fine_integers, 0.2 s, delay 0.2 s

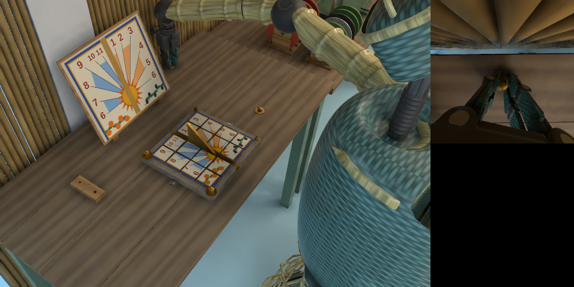R 1022 -199 21, 0 0 -100, -12 -99 0, 19. Base. Camera -109 682 1095, 47 -48 -74, -71 -71 0
102199,-19854,2107,31334,-1905,24,1875,0,0,0

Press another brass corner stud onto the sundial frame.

102231,-19881,2354,31339,-1905,7,10,-2,1,-1
